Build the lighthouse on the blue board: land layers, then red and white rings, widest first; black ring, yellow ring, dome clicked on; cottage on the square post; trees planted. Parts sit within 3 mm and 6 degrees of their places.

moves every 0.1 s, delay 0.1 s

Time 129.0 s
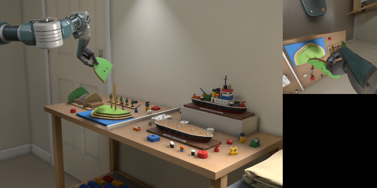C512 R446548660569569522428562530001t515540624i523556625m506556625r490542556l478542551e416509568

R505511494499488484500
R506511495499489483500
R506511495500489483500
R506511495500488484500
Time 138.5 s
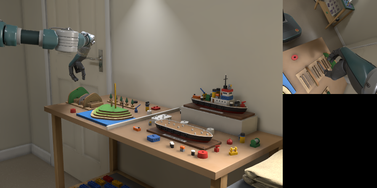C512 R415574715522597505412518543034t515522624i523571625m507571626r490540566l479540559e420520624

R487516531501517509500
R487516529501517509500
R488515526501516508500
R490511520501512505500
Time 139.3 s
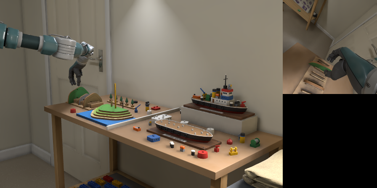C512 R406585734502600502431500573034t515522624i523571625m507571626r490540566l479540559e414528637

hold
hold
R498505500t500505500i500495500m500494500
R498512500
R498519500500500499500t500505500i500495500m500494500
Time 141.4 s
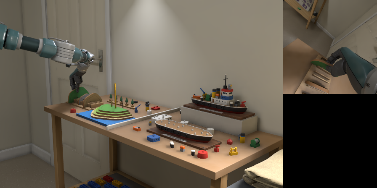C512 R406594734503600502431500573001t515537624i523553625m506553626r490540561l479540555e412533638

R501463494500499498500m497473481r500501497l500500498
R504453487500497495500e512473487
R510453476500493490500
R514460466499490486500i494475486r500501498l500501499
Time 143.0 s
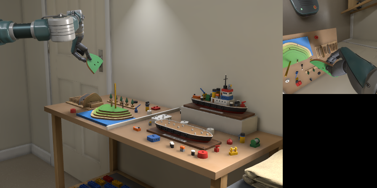C512 R434545687567571522426560532001t516537624i524553625m507553626r490543556l478542551e423505594

R514508478499488484500
R514512480499489484500
R514513481499489483500
R515513481499488483500
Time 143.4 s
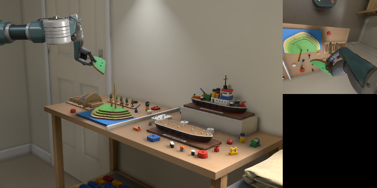C512 R441548678577554533438576520001t516537624i524553625m507553626r490543556l478542551e421507582

R515514480499488483500
R515514480500488484500
R515514480500488484500
R515514480499488483500
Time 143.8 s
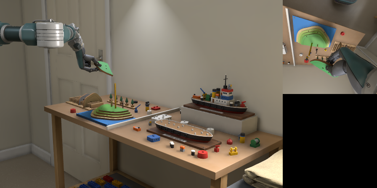C512 R448554671581535547455589510001t516537624i524553625m507553626r490543556l478542551e417510571

R515514480499488483500
R515514480499489484500
R516513480500489484500
R516514481500488484500
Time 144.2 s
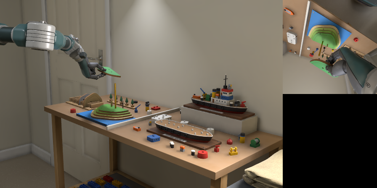C512 R456559664579516560477597504001t516537624i524553625m507553626r490543556l478542551e412511560

R514514483499489485500
R511514485499492488500
R505514491500495493500
R501514497500498497500
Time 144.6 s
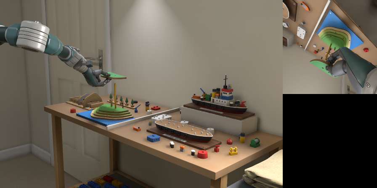C512 R462564658572502570496600502001t516537624i524553625m507553626r490543556l478542551e407511553

R499510500
hold
hold
R498498499
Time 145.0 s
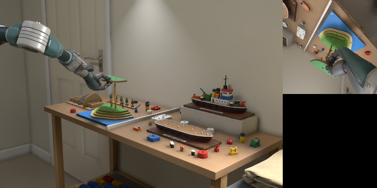C512 R462568658571501570497600502001t516537624i524553625m507553626r490543556l478542551e408511553

hold
hold
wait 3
R498502499499498499500
R498505498498497498500
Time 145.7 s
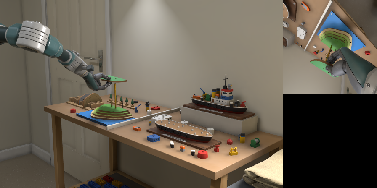C512 R462567657571501570497600502001t516537624i524553625m507553626r490543556l478542551e407511553

R498507498498497498500
R498508499499497498500
R498509499499498499500
R498509499
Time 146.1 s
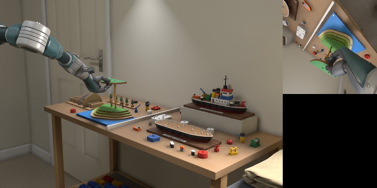C512 R462571657568501574499600499001t516537624i524553625m507553626r490543556l478542551e407511553

R498507500499500501500
R498506500498500502500
R499503500498500502500
hold
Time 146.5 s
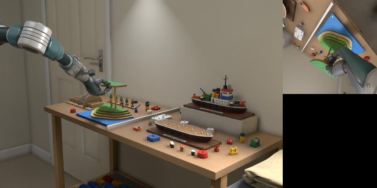C512 R461574657567504574498600497001t516537624i524553625m507553626r490543556l478542551e408512554

hold
Rt507547468m497472480
Rt506545471i494476487m497474482
R499499500498500502500t505539477i495480490m497477485
R499499500496501504500t503533483i496483492m498481488
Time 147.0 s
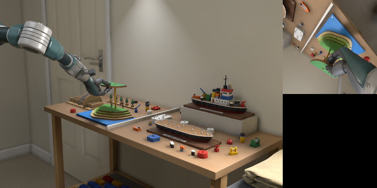C512 R462574657567504574497600497001t516537624i524553625m506553626r490543556l478542551e408512554

R499499500493501508500t502527488i497486494m498484490
R499500500490500511500t501523490i498488495m498485492
R499503501488500513500t500521492m498486493
R498509501487500513500t500520492i498490496m497487493e510499514
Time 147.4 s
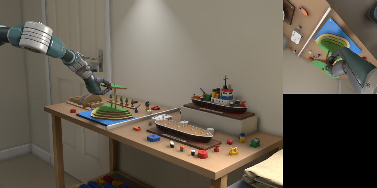C512 R462575657567519572487598487002t516537624i524554625m508553626r490543556l478542551e409512556

R499514501488500512500t500519493i498491496e511500517
R499518501490500510500t501518494e511501518
R498524501493500507500t501517494m499487493
R498528500496500504500i498492497
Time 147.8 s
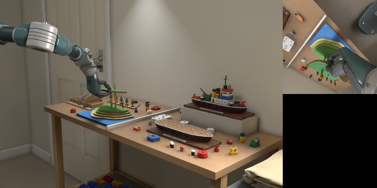C512 R461581657561541567471591471003t515536624i524554625m506554626r490543556l478542551e413512562

R499526500497500502500t502517494m499488493
R498518500
R498508500t502516495
R498503500
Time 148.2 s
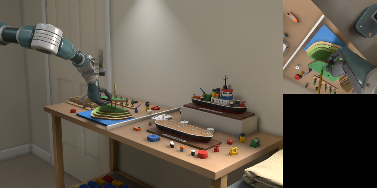C512 R461591657560547565468589467003t514536624i523554626m505554626r490543556l478542551e415514567

hold
hold
hold
R499499499500498500500
R500500499499497501500
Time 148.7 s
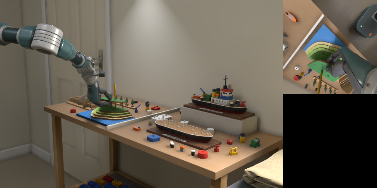C512 R461592657560546565468589467003t515536624i523554626m505554626r490543556l478542551e415514567

R500503499497497502500
R499506500495498504500
R499509500494499506500
R499509500493500506500
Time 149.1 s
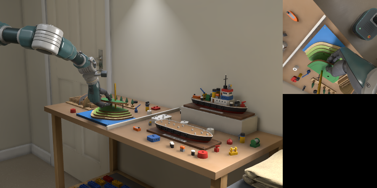C512 R462594657556550566467586462003t515536624i523555626m505554626r490543556l478542551e416514568

R499507500494501505500
R499505500496501503500
R499503500498500502500
hold
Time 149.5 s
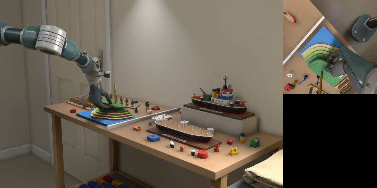C512 R462597657553559562461581456004t516536624i524556626m505553626r490543556l478542551e418515572

hold
R499499500500500500500
Rt500516495i498489496
hold
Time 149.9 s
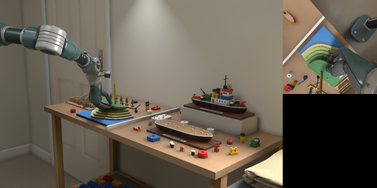C512 R462597657552559562460581456004t516536624i524556626m505553626r490543556l478542551e418515572

hold
R499499500500500500500
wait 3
Rt499515495m500489494
R499500500496500502500t499507498i499495498m500495497
R499501500493500505500t500499500i500501500m499500500
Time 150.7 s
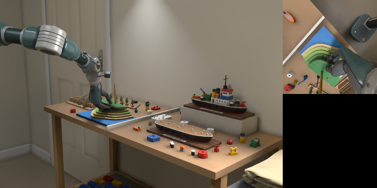C512 R462597657552559562460581457004t515536624i524556626m505553626r490543556l478542551e417515572

R499501501491500507500m500501500
R498500500491500507500t500499500i500501500m500502500
R497498499493500505500t500499500i500501500
R495497497496500503500t500497499i499502499m500503499
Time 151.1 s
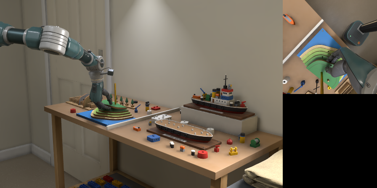C512 R461598657546570555454572448010t515533625i524559627m505556627r490543556l478542551e419516577

R494497495t500492500i500509499m500511499r500499502l500500502
R492496493t500486500i499514499m501518498r500498506l501498505
R490492494500501500500t500491500i500510499m501513499r500499505l501496505
R486487498500503502500t500497500i500504500m501505500r500499503l501498505
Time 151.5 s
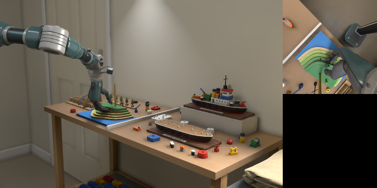C512 R459597655545572553453570446033t515522625i523570626m505570625r490541560l478541554e419515576

R480480511500508504500r501498503l500500503
R475474524501513507500r500498503l500500503
R474473530501516509500m500499500r500499503
R479476526500517510500
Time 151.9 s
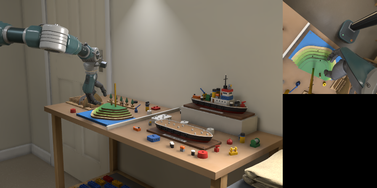C512 R451588660546575547441566454035t515522625i524571626m506572625r490539564l478539559e419514576

R486482519500518510500r500501501
R492487513500518509500r500501501
R495490510501518509500r500501501e503496511
R496490510501518509500
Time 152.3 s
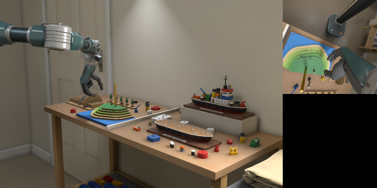C512 R446582667546582535423556471034t515522625i524571626m506571625r490540565l478539559e421513584

R496490511501518509500
R495492511500518510500
R495494513500518510500
R494496515501517509500
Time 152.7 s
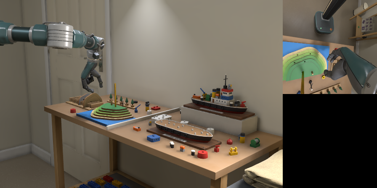C512 R444578671541588524410544493034t515522625i524571626m506571625r490540566l478539559e422512588

R493498518501517509500
R492501521500518509500
R491504524500518509500
R491506526501518509500
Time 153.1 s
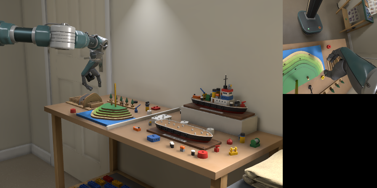C512 R441579679534593514407531517034t515522625i524571626m506571625r490540566l478539559e423514595

R490507527501518509500e501506522
R490508528501517509500e500506522
R490509528501517509500e500506523
R490509528501518509500
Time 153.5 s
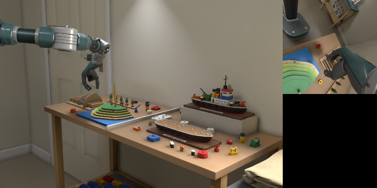C512 R437582690523597507410518540034t515522625i524571626m506571625r490540566l478539559e423516604

R490508528501518509500
R490508528501517509500
R490508526501517509500
R491507524500515508500
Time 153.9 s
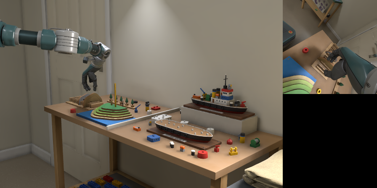C512 R433586701510599503421506561034t515522625i524571626m506571625r490540566l478539559e422519612

R493506518500511506500
R495503511501507503500
R497501504501504501500
hold
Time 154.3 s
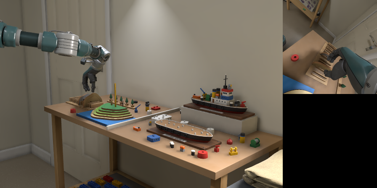C512 R430588708503600502431500572034t515522625i524571626m506571625r490540566l478539559e421522617

hold
R498499500
hold
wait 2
R498505500t500505500i500494500m500495500
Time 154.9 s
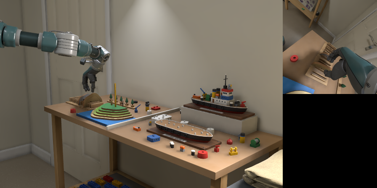C512 R430588708503600502432500573034t515522625i524571626m506571625r490540566l478539559e421523617

R498511501
R498518501t500505500i500494500m500495500
R498520501t499505500i500494500m500495500
R498518500t499505500i500494500m500495500e497508506
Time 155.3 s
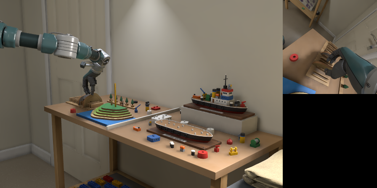C512 R430594709503600502432500573023t516527625i524565626m506566625r490540566l478539559e421525618

R498512500500500500500t500505500i500494500m500495500e498504506
R499505499t500505500i500494500m500495500
Rt500505500i500494500m500495500
Rt500505500i500493500m500495500
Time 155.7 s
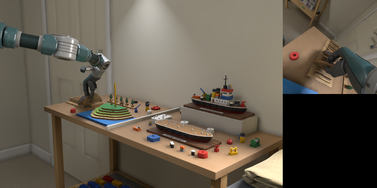C512 R430598709502600502432500573010t515533625i524557626m506559626r490540566l478539559e420527620

R498499500t500505500i500494500m500495500
Rt500500499i500498499m500495500
Rt500503499i499498498
Rt502524491i496486495m499491495r500500499l501500499
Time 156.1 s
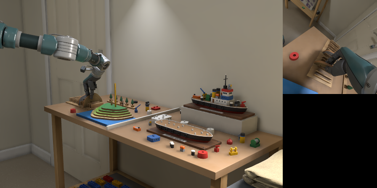C512 R430598709502600502432500573005t515533625i524553627m506554626r490540566l478539559e420527620

Rt506544477i494478490m499484489r500500497l501500497
Rt509554463i492471484m498477484
Rm499478484r500500497l501500497
R499498499i491470483m499477484r500500497l501501498
